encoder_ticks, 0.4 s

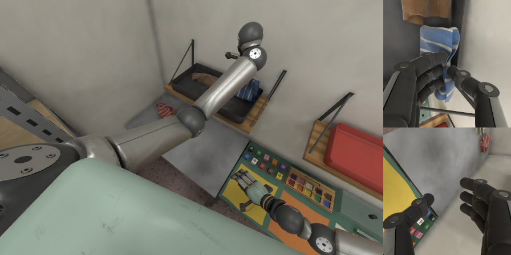R joints 56 64 -123 128 19 -25 43, 368 -109 248, 48 59 -65, 33 56 76, 40, tips 0 -30 145, 23 28 147, 0 28 147, -23 28 146. L joints 57 -14 -23 66 51 -99 141, 755 14 519, 45 -13 -88, 84 -26 47, 3, tips 0 9 143, 23 -9 145, 0 -12 146, -23 -9 145. Torso joints 941. Base. Head 23 54. Camera 123 25 917, 53 23 -81, 39 -92 0
2687,2774,646,3504,2259,1764,2536,40,0,-30,145,23,28,147,0,28,147,-23,28,146,2701,1888,1790,2799,2633,925,3647,3,0,9,143,23,-9,145,0,-12,146,-23,-9,145,941,0,0,2048,2307,2667

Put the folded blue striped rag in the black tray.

2687,2774,646,3504,2259,1765,2537,40,0,-30,145,23,28,147,0,28,147,-23,28,146,2662,1930,1727,2849,2659,857,3659,0,0,5,141,23,-8,145,0,-8,145,-23,-8,145,941,0,0,2048,2305,2666
